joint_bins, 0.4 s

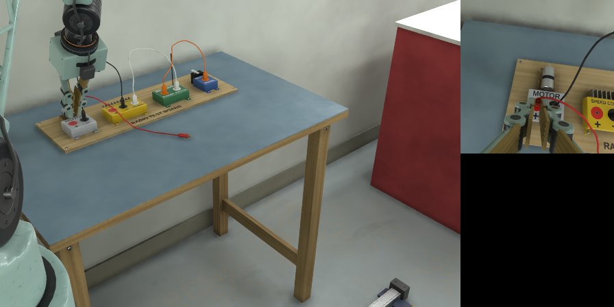R joints -50 44 115 84 17 -121, 475 671 96, -1 42 -91, 100 0 -1, 9. Torso joints 222. Camera -51 -632 783, 55 65 -53, 77 -64 0

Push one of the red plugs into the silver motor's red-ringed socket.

128 132 128 143 128 112 0 128
